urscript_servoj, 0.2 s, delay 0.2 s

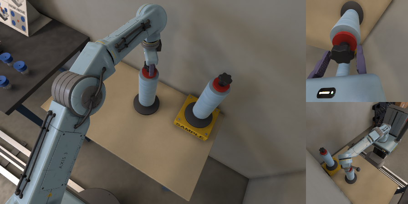R joints -14 59 -29 40 -8 102 15, 746 56 1076, 1 -1 -100, 78 62 0, 65. Torso joints 570. Camera 304 -171 1648, 43 18 -88, 50 -86 7
servoj([-0.2393, 1.0265, -0.5031, 0.7057, -0.1334, 1.7745, 0.2686])
rq_move(24)
set_torso([0.570])

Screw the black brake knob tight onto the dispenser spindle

servoj([-0.2404, 0.9051, -0.3309, 0.9224, -0.2247, 1.6050, -0.5066])
